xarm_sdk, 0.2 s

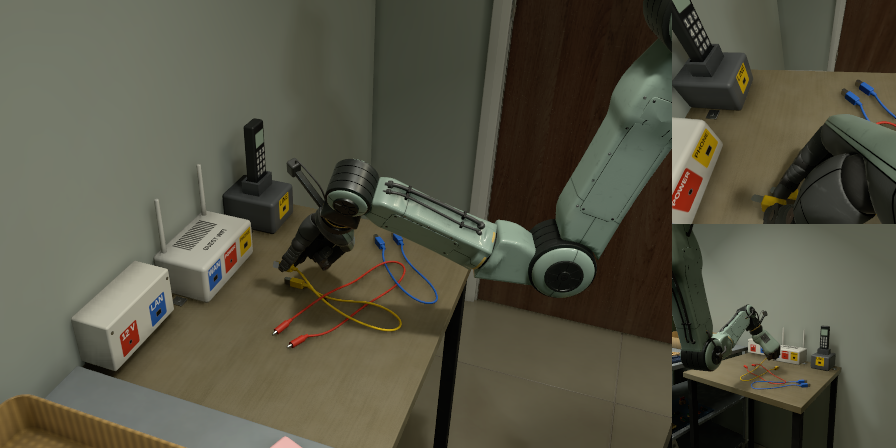R 634 81 848, 58 27 -77, -9 -92 -39, 0, tips 22 43 149, 22 69 150, 8 54 76, -13 52 68. Base. Camera 133 1035 1608, 34 -78 -53, -92 -40 0
arm.set_servo_cartesian([634.0, 80.5, 848.3, -153.1, -30.4, -19.9])
arm.set_gripper_position(0)
arm.move_thumb(22.0, 43.2, 148.8)
arm.move_index(21.8, 69.3, 150.1)
arm.move_middle(7.9, 54.4, 75.5)
arm.move_ring(-13.5, 51.5, 67.5)
base.move(0.0, 0.0, 0.0)

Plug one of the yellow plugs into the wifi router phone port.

arm.set_servo_cartesian([639.0, 72.9, 849.8, -144.4, -25.3, -25.0])
arm.move_thumb(23.1, 52.2, 145.8)
arm.move_index(23.6, 59.7, 146.9)
arm.move_middle(7.8, 54.4, 75.4)
arm.move_ring(-13.5, 51.6, 67.6)
